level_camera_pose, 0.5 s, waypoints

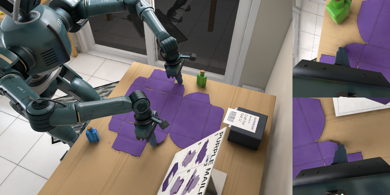R -45 829 507, 16 97 -16, -38 -9 -92, 0. L 85 829 831, 23 97 0, -38 8 -92, 0. Base. Camera 852, -7 74 66, 100 9 0
R489707377516597484462491408000 L521707458523597500462508408000 B500500500

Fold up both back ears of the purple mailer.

R488706376519598491462499408000 L522706459519598492462500408000
